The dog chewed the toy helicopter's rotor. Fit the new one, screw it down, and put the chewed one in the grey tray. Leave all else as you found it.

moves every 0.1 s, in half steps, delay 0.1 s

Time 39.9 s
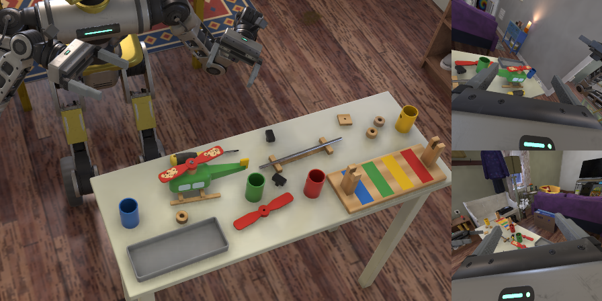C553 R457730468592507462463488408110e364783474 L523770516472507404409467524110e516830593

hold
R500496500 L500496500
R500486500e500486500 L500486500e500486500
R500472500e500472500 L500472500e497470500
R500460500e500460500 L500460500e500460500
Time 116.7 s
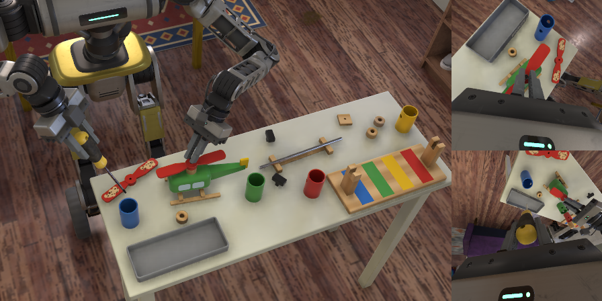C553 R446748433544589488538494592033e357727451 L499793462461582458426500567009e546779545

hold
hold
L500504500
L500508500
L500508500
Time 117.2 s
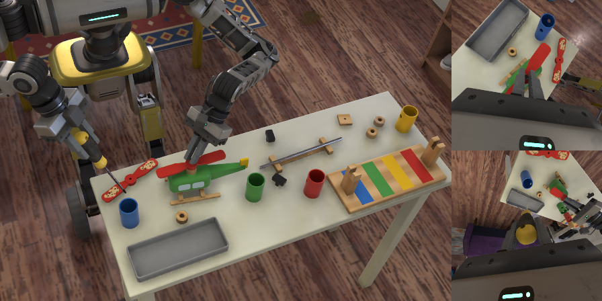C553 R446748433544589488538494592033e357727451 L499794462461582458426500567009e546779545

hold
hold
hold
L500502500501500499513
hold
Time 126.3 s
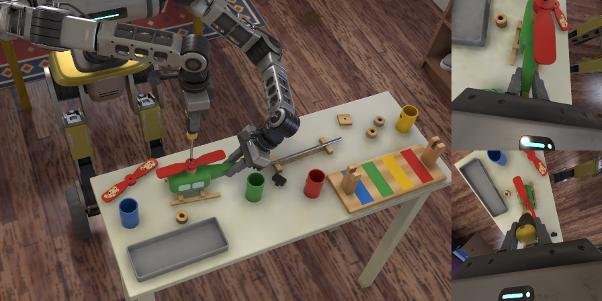C553 R500757463500600500475500597033e429697471 L524813469438577484475500597021e548778549

R500498500501400501500
R500498500500398500500
R501500501500398500500
R500500500500398500500
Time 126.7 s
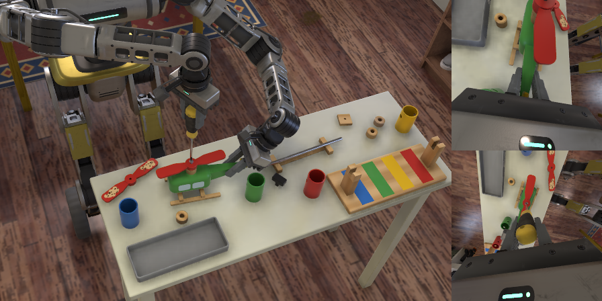C553 R500756463500600500419500558033e428700468 L524813469438577484475500597021e548777549

R500500500500398500500
R500500500500398500500
R501500501500396500500
R501498501500396500500
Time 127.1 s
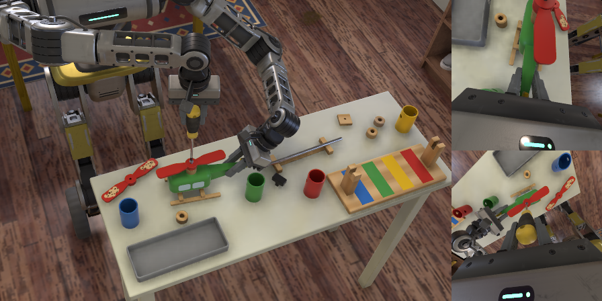C553 R500756463499600500401499484033e429703466 L524813469438577484475500597021e548777549

R500498500501398499500
R499500501501398499500
R499500501500398500500
R500498500500398500500
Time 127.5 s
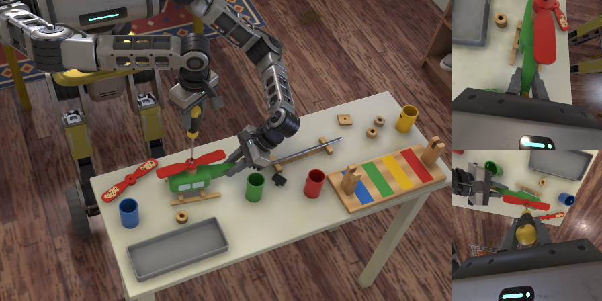C553 R500756463500600500442500419033e428706465 L524813469438577484475500597021e548777549

R500500503500398500500e501504499
R499500501500398500500
R500498500500396500500
R500500500500396500500
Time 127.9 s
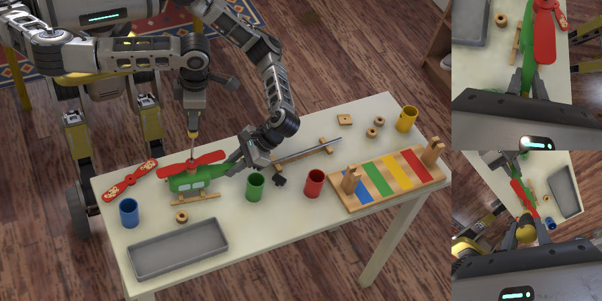C553 R500756463500600500516500401033e429708464 L524813469438577484475500597021e548778549

R500500500500398500500
R499498501500398500500
R499498499500398500500
R500500500500398500500
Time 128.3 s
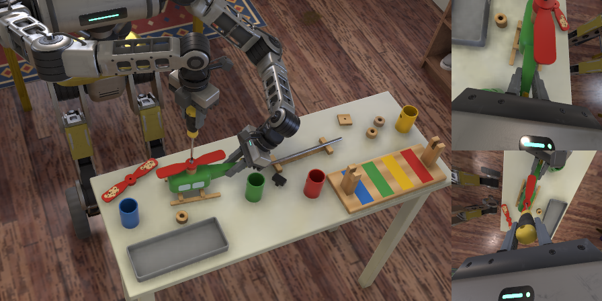C553 R500756463500600500581500442033e429711463 L524813469438577484475500597021e548778549

R500500500501398501500
R499500501501404501500
R500506500500440500500
R500512500
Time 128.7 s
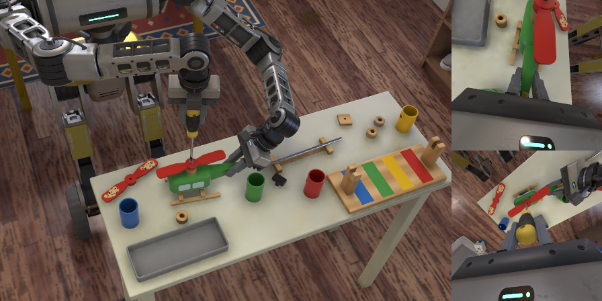C553 R500756463499600500599500514033e429713463 L524813469438577484475500597021e548778549

R500510500
hold
hold
R500504500501544501500
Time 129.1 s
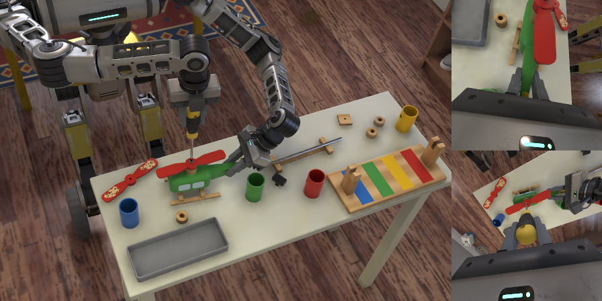C553 R500758463500600499597500523033e429713462 L524813469438577484475500597021e548778549

R499504501500586500500
R499504501500602500500
R500504500501604499500
R500504500501604501500
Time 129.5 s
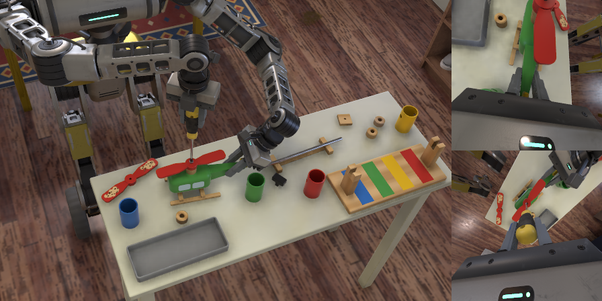C553 R500758463500600499593500463033e429712462 L524813469438577484475500597021e548778549

R501504501501606501500
R501504501500606500500e498486504
R501504501500604500500
R501504501500604500500
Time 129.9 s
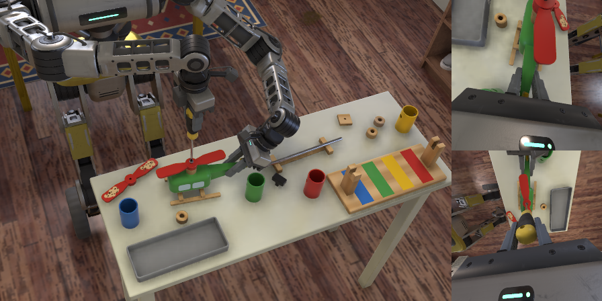C553 R500758463500600500539500408033e429710463 L524813469438577484475500597021e548777549

R500504500500604500500
R500504500500604500500
R501504499500606500500
R501504499500606500500
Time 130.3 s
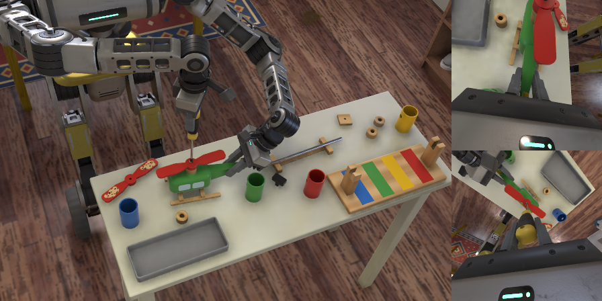C553 R500758463500600500463500407033e429708464 L524813469438577484475500597021e548777549

R500504500500604500500
R500504500500604500500
R500504500500604500500
R500504500500604500500
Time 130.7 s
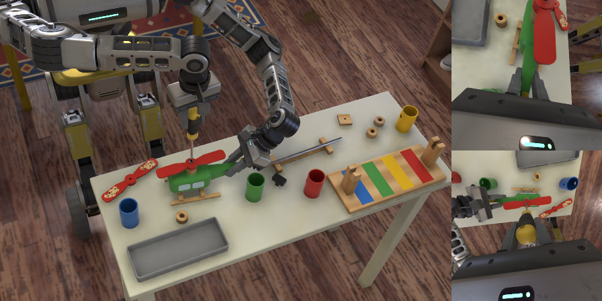C553 R500758463500600500408500460033e428706465 L524813469438577484475500597021e548777549

R500504500499606501500e502482511
R500504500499606501500
R500504500499604501500
R500504500500604500500
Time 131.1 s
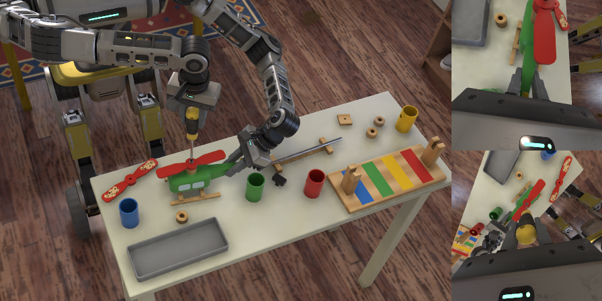C553 R500758463500600500407500537033e428702467 L524813469438577484475500597021e548777549

R500504500500604500500
R500504500499604501500
R500504500499596501500
R499496499500560500500
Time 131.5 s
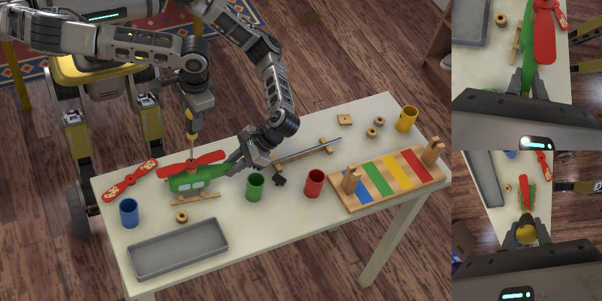C553 R500758463500600500460500592033e429699469 L524813469438577484475500597021e548777549

R499490499500516500500
R500488500500462500500
R501494501500418500500
R500498500500400500500
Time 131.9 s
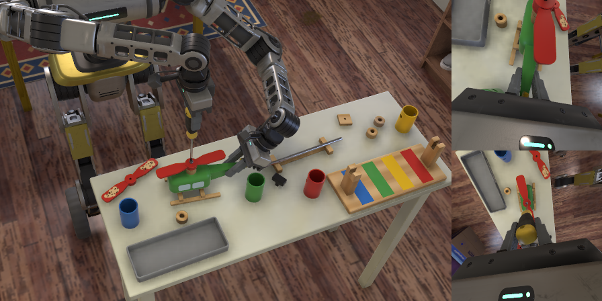C553 R500756463500600500455500589033e429698470 L524813469438577484475500597021e548777549

R500500500500398500500
R500500500500398500500
R501500501500398500500
R500498500500398500500
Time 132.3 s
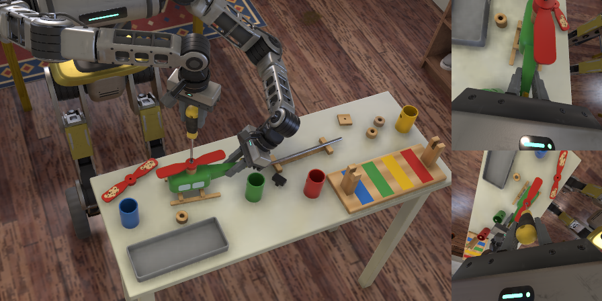C553 R500756463500600500405500532033e428701467 L524813469438577484475500597021e548777549

R500498500500398500500
R500500500500398500500
R501500501500398500500
R501498501500396500500
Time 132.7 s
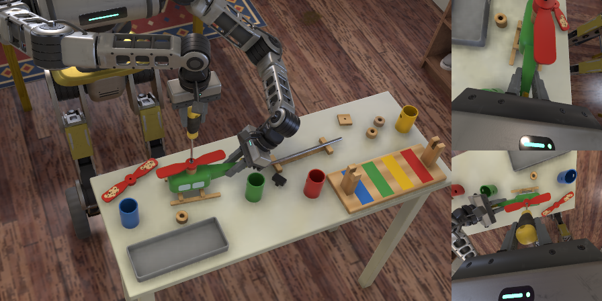C553 R500756463500600500410500456033e428705465 L524813469438577484475500597021e548777549

R499500501500396500500
R499500501500398500500
R499500501500398500500
R500500500500398500500
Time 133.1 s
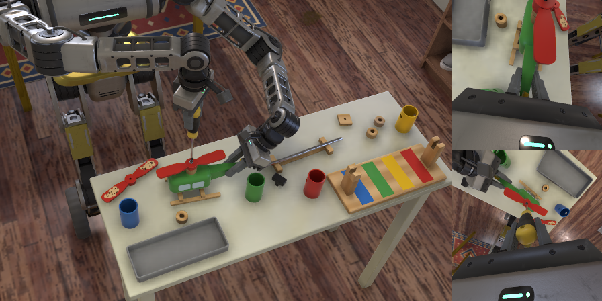C553 R500756463500600500468500405033e429707464 L524813469438577484475500597021e548777549

R500498500501398501500
R500498500501398501500e500506500
R499500501501398499500
R499500501501398499500
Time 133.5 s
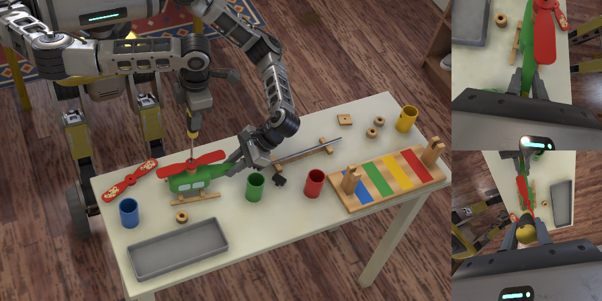C553 R500756463499600500544500410033e429710464 L524813469438577484475500597021e548777549

R500498500500396500500
R500498500500396500500
R500500500500398500500
R499500499500398500500
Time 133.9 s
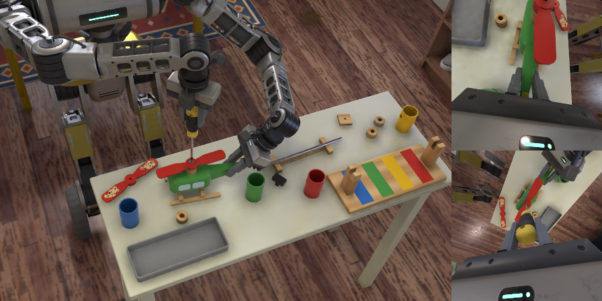C553 R500757463500600500595500468033e429712463 L524813469438577484475500597021e548777549

R500500500500404500500
R500506500500440500500
R500512500
R500510500
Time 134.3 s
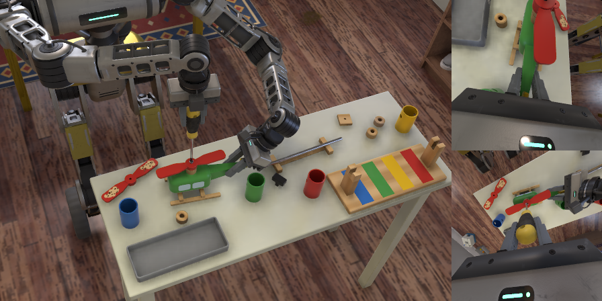C553 R500758463500600500597500523033e429714462 L524813469438577484475500597021e548777549

R499504501
hold
hold
R500504500501544501500
R501504501501588501500
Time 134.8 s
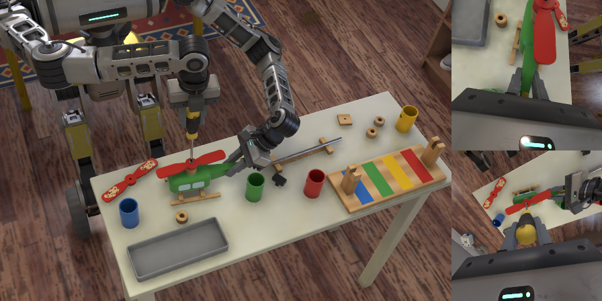C553 R500758463500600500598500519033e429714462 L524813469438577484475500597021e548777549

R500504503501602501500
R500504503500604500500
R499504501500604500500
R500504500500604500500e498488504
